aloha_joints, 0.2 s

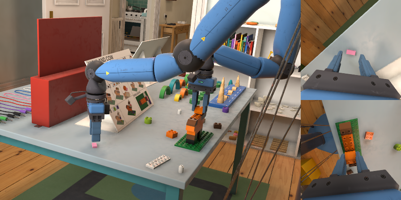R joints -40 -6 113 0 -107 128, 320 -13 125, 0 0 -100, 100 4 0, 31. L joints 6 30 50 0 -80 -144, 595 271 44, 0 0 -100, 67 -74 0, 52. Torso joints 733. Base. Camera -66 1207 520, 42 -86 -29, -89 -46 7
[0.108, 0.516, 0.880, 0.002, -1.394, -2.512, 0.55, -0.700, -0.101, 1.966, 0.001, -1.867, 2.231, 0.33, 0.733, 0.000, 0.000, 0.000]

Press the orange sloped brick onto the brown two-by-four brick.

[0.108, 0.516, 0.879, 0.002, -1.394, -2.512, 0.55, -0.699, -0.103, 1.956, 0.001, -1.855, 2.230, 0.00, 0.733, 0.000, 0.000, 0.000]
